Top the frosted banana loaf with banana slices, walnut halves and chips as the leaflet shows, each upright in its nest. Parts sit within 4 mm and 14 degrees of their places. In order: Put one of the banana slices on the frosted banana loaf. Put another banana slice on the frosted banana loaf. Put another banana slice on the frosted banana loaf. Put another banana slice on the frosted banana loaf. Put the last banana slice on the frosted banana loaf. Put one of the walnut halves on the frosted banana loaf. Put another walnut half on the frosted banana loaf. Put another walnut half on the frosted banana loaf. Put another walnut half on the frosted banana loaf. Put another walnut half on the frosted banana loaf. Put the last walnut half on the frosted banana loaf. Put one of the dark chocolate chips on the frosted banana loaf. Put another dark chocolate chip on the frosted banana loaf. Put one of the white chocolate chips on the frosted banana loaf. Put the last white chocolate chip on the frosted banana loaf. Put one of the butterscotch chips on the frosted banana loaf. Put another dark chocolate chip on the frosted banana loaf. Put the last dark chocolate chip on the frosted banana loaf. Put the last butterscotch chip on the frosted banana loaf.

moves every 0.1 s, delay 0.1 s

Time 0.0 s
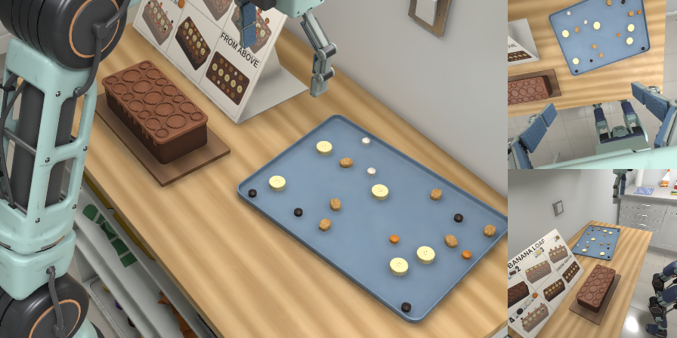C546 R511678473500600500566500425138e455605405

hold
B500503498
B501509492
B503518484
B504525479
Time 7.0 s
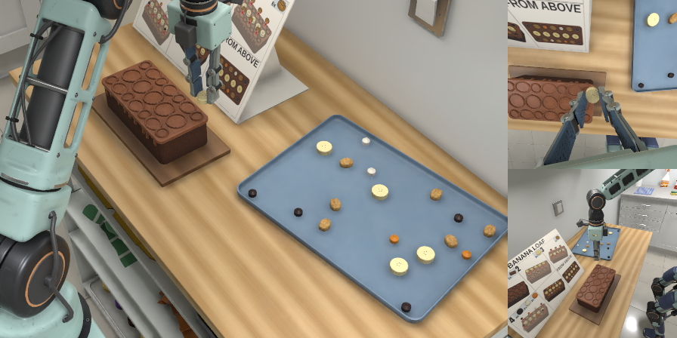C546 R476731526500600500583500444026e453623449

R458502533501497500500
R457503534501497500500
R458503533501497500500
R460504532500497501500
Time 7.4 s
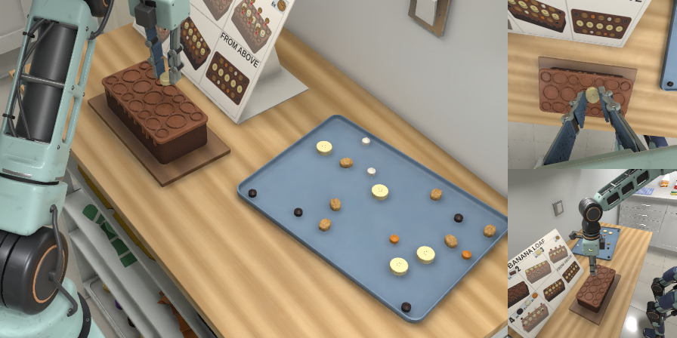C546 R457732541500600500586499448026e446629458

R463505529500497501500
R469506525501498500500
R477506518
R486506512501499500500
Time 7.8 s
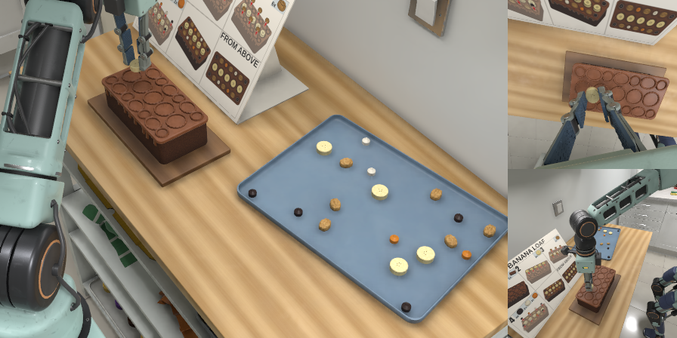C546 R443734553500600500587500451026e439639468

R492506507
R497503503
hold
R500500500
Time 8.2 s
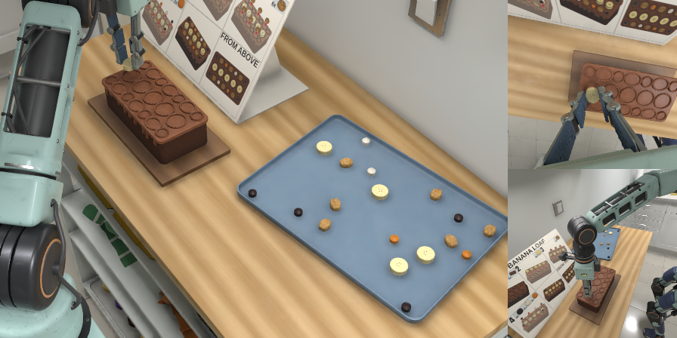C546 R440736555500600500588500452026e437642470

hold
hold
R500503500
R500507500
R501510500
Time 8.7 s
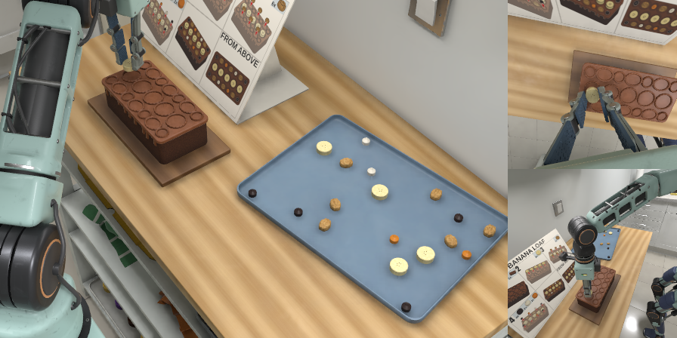C546 R440737555500600500588500452026e437642470

R501510501
R500509501
R500507500
R500505500
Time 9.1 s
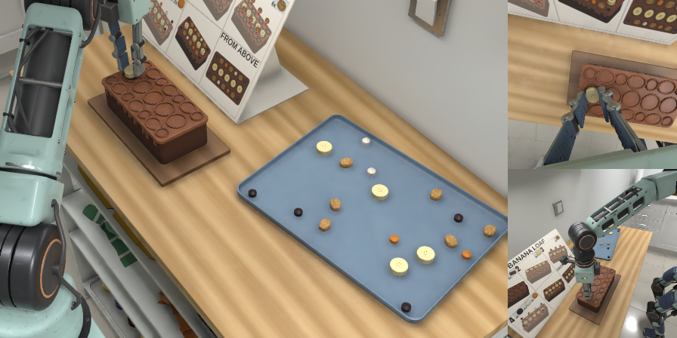C546 R440741555500600500588500452026e437644471

R500503500
R500502500
R500501500500500500509
R500501500
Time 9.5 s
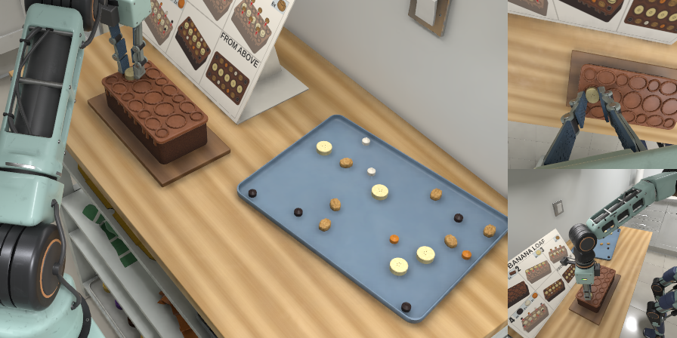C546 R440742555500600500588500452026e437645472

hold
hold
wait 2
R500496500
R500490499
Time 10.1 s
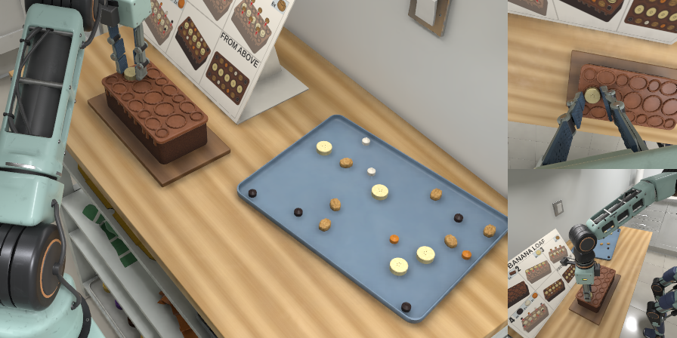C546 R440743555500600500588500452035e437645472

R503481498
R509476497500500500507
R525480492
R541489486
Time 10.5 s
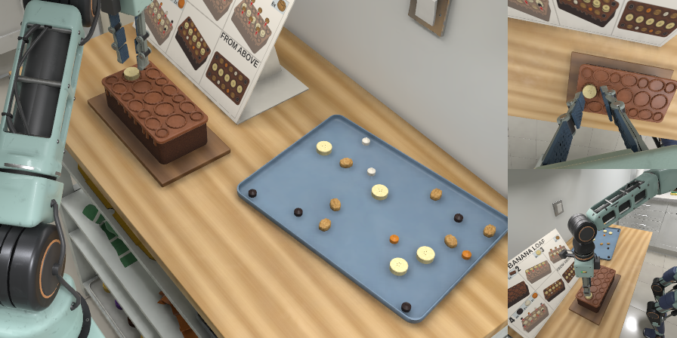C546 R443734554500600501588500452039e438641470

R550495482499499500500
R553497481
R554497481500499500500
R553498481
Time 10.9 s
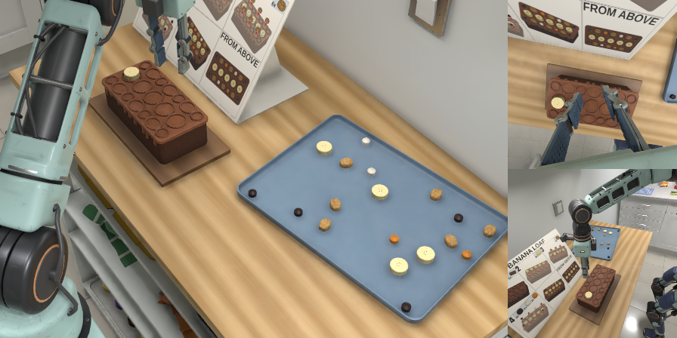C546 R464732546500600500588500453042e447637464

R555500481
R554504481499499500500
R552509482
R551514482500499499500
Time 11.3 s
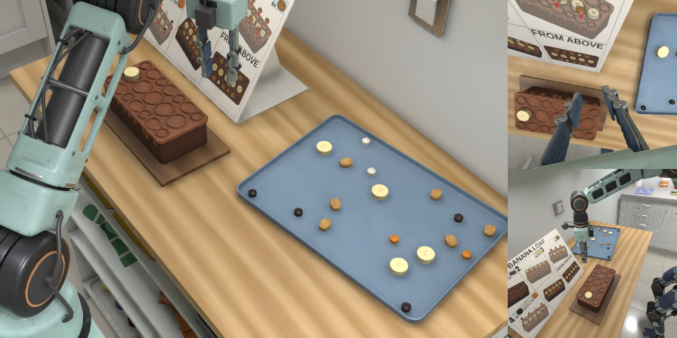C546 R488733538499600500589500454042e458636459

R551516482
R550517482500499500500
R552518482
R551518482
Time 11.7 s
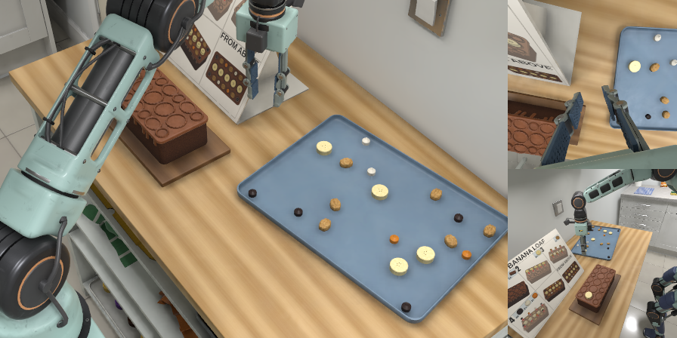C546 R510740530499600500589500455042e469640457

R548517483500499499500
R545517484
R536518487
R527517491
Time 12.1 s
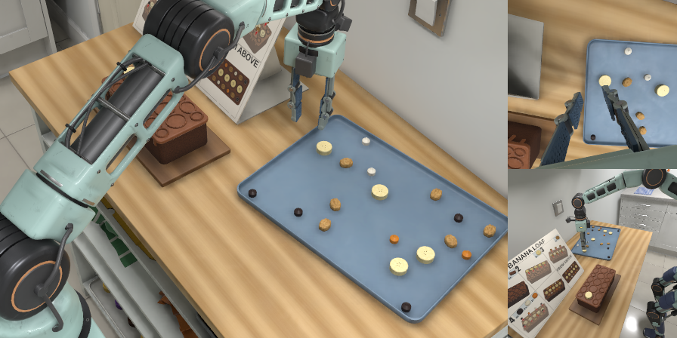C546 R530747522500600500590500456042e479649455

R515514495
R506510498
R502505500
hold
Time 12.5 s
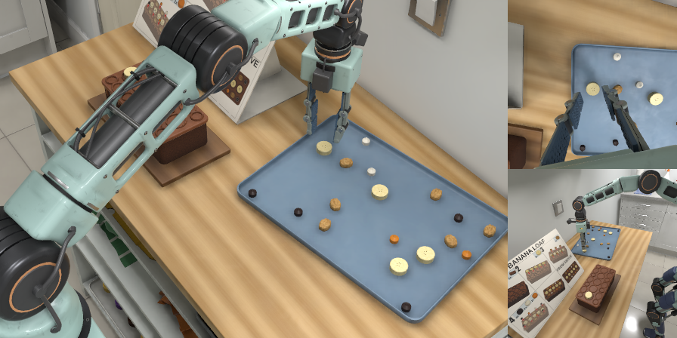C546 R536753520500600500590500456042e484655455

R500500500
hold
hold
R500504500
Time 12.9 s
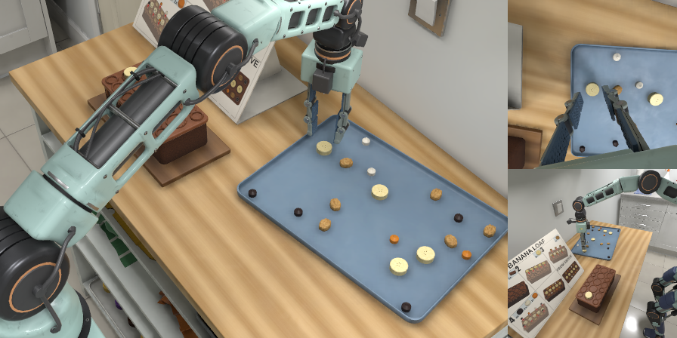C546 R536753520500600500590500456042e484655455

R500508500
R500512500
R500513500
R500512500
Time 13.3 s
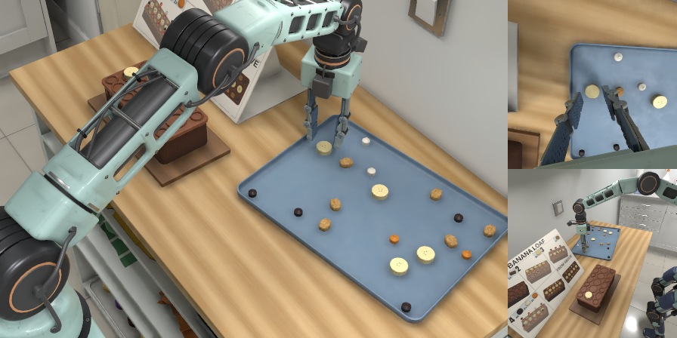C546 R536757520500600500590500456042e484657455

R500510500
R500507500
R500505501
hold
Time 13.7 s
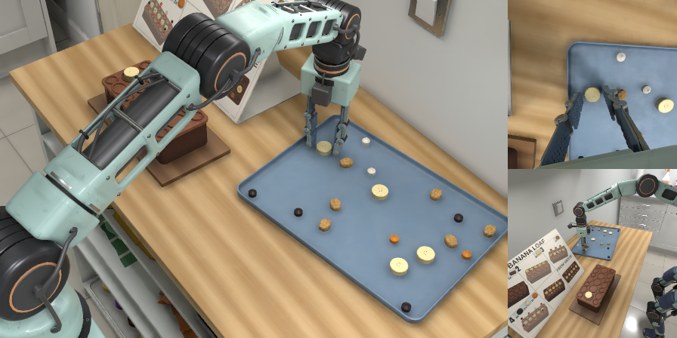C546 R536761520500600500590500456042e484659456

R500501500
R500501500500500500482
hold
hold
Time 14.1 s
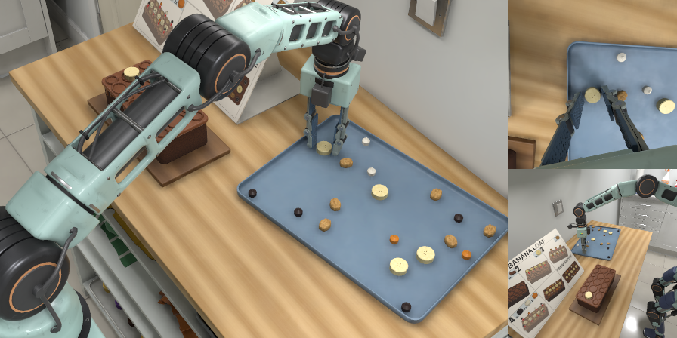C546 R536761520500600500590500456034e485659456

R500500500
hold
hold
hold
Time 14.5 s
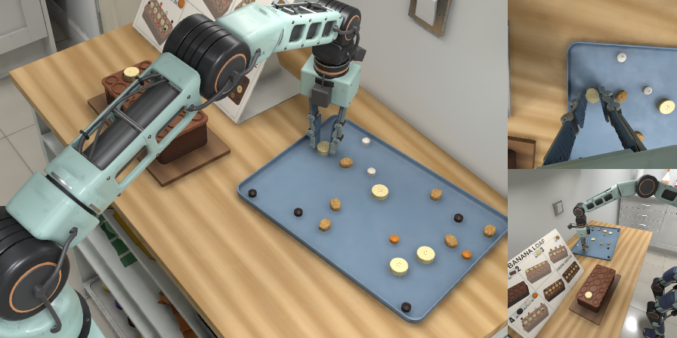C546 R536761520500600500590500456026e485659456

R500496500
R500491500
R499482500500499500500
R496476501
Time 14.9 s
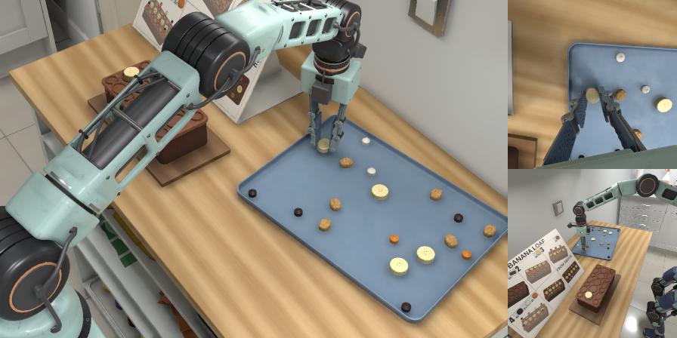C546 R536759520500600500590500456025e484658456

R484473504500498500500
R469474508500496500500
R458476511500495500500
R454478513499495500500
